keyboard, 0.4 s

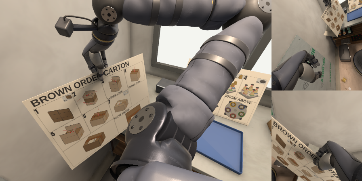R -125 237 367, 9 99 -8, -74 12 66, 0, tips 14 40 124, 18 53 126, 5 52 125, -13 51 122, -27 55 109. L -443 231 -171, 0 100 0, 10 0 -100, 17, tips 15 -31 124, 21 -62 125, 4 -62 125, -13 -63 122, -28 -65 109. Base. Head -73 39. Camera 1404, 0 63 78, 100 0 0

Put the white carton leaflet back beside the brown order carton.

R> d1 L> w1 x1 B -2 0 -5.7
